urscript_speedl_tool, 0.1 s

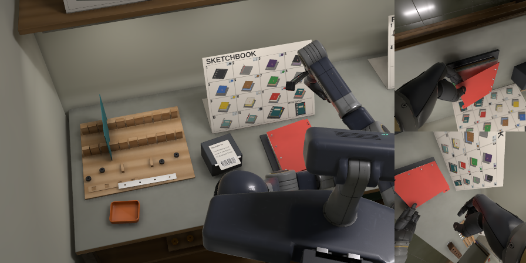R 377 1132 1057, 61 75 -24, -29 50 81, 9, tips 15 30 124, 15 64 126, 6 44 74, -10 40 66, -21 39 60. L 376 1343 961, -60 15 78, -10 -99 12, 1, tips 18 -41 123, 20 -59 123, 7 -56 125, -10 -40 66, -21 -39 60. Base. Camera 1422, -3 77 63, 100 4 0

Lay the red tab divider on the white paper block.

speedl(in_tool([0.000, 0.000, 0.000, 0.00, 0.00, 0.00]), a=5) # right
rq_move(231) # right
set_thumb([0.000, 0.000, 0.000]) # right
set_index([0.000, 0.000, 0.000]) # right
set_middle([0.000, 0.000, 0.000]) # right
set_ring([0.000, 0.000, 0.000]) # right
set_little([0.000, 0.000, 0.000]) # right
speedl(in_tool([-0.110, -0.001, -0.036, 0.01, -0.40, 0.06]), a=5) # left
rq_move(246) # left
set_thumb([-0.005, 0.023, 0.007]) # left
set_index([0.007, -0.010, 0.006]) # left
set_middle([-0.001, -0.020, 0.001]) # left
set_ring([0.000, 0.000, 0.000]) # left
set_little([0.000, 0.000, 0.000]) # left
set_base([0.000, 0.000, 0.00])
